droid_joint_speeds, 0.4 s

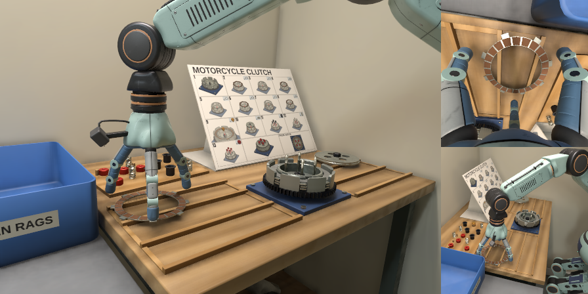R joints -45 40 70 -8 63 62, 416 432 35, -1 0 -100, 97 -24 -1, 142, tips 0 -82 146, 71 41 146, -71 40 146. Torso joints 166. Base. Camera -110 583 258, 85 -47 -24, -48 -88 4

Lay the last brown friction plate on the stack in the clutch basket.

[0.01, 0.06, 0.02, 0.00, -0.08, 0.00, 0.00, 0.000, 0.000, 0.000, 0.000, 0.000, 0.000, 0.000, 0.000, 0.000, 0.000, 0.000, 0.000, 0.000]
